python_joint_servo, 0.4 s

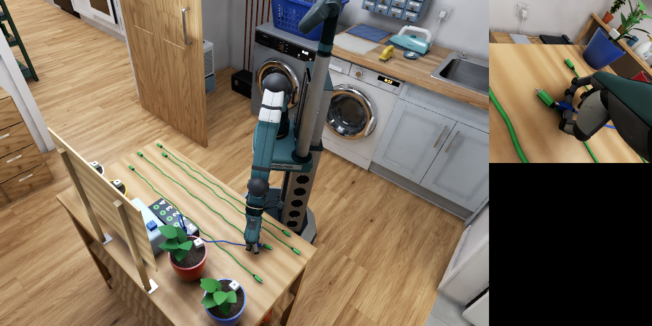R joints -81 35 106 1 10, 128 590 -1, -10 3 -99, 29 96 0, 2, tips 17 32 107, 26 54 108, 6 44 70. Torso joints 517. Base. Camera 170 1245 1038, 1 -73 -69, -100 -6 4
arm.servo_j([-1.422, 0.609, 1.854, 0.024, 0.176])
arm.gripper.move(0.002)
arm.move_thumb(0.017, 0.032, 0.107)
arm.move_index(0.026, 0.054, 0.108)
arm.move_middle(0.006, 0.044, 0.070)
torso.move(0.517)
base.move(0.000, 0.000, 0.000)

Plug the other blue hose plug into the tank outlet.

arm.servo_j([-1.414, 0.606, 1.884, -0.040, 0.427])
arm.gripper.move(0.000)
arm.move_thumb(0.018, 0.039, 0.102)
arm.move_index(0.020, 0.044, 0.102)
arm.move_middle(0.007, 0.044, 0.065)
